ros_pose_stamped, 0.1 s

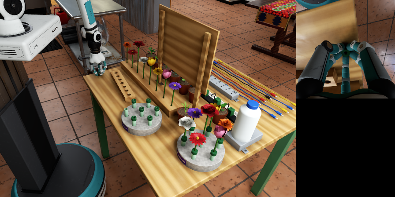R 251 401 816, 0 0 -100, 54 84 0, 19, tips 0 -17 147, 17 -5 147, 10 14 146, -10 14 147, -16 -5 146. Base. Camera 669 -820 1578, -6 79 -61, 100 8 1
pose: {position: {x: 0.2512, y: 0.4008, z: 0.8158}, orientation: {x: 0.279, y: 0.960, z: 0.001, w: 0.000}}
gripper: {position: 0.0187}
thumb: {thumb_x: 0.0000, thumb_y: -0.0173, thumb_z: 0.1467}
index: {index_x: 0.0167, index_y: -0.0055, index_z: 0.1471}
middle: {middle_x: 0.0104, middle_y: 0.0141, middle_z: 0.1461}
ring: {ring_x: -0.0098, ring_y: 0.0143, ring_z: 0.1473}
little: {little_x: -0.0164, little_y: -0.0054, little_z: 0.1464}
base: {forward: 0.0000, left: 0.0000, turn_left: 0.000}

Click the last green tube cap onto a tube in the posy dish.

pose: {position: {x: 0.2518, y: 0.4002, z: 0.8219}, orientation: {x: 0.279, y: 0.960, z: 0.001, w: 0.000}}
gripper: {position: 0.0040}
thumb: {thumb_x: 0.0000, thumb_y: -0.0083, thumb_z: 0.1427}
index: {index_x: 0.0037, index_y: -0.0015, index_z: 0.1401}
middle: {middle_x: 0.0039, middle_y: 0.0061, middle_z: 0.1411}
ring: {ring_x: -0.0029, ring_y: 0.0024, ring_z: 0.1405}
little: {little_x: -0.0064, little_y: -0.0014, little_z: 0.1404}
base: {forward: 0.0000, left: 0.0001, turn_left: 0.000}
